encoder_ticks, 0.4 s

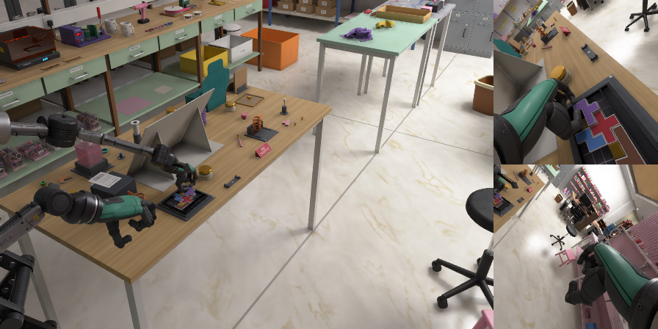R joints 100 85 -81 121 79 -52 11, 498 -283 340, 33 -4 -94, 84 47 27, 24, tips 16 20 106, 17 74 108, 6 43 74, -10 40 66, -22 39 60. L joints 68 32 -79 52 38 -61 77, 660 323 16, 0 -2 -100, -74 -67 1, 4, tips 19 -33 106, 19 -59 108, 7 -45 63, -10 -43 56, -22 -42 50. Torso joints 312. Base. Camera 541 -1084 1004, 20 82 -53, 97 -24 0
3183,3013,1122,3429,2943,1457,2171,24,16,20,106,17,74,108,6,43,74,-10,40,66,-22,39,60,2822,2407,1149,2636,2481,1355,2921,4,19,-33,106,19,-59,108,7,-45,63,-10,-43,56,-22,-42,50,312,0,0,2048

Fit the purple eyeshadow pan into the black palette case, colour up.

3183,3012,1122,3429,2943,1457,2171,24,16,19,106,17,74,108,6,43,74,-10,40,66,-22,39,60,2821,2410,1149,2641,2481,1354,2922,7,19,-30,106,19,-60,108,7,-45,63,-10,-43,56,-21,-41,51,312,0,0,2048
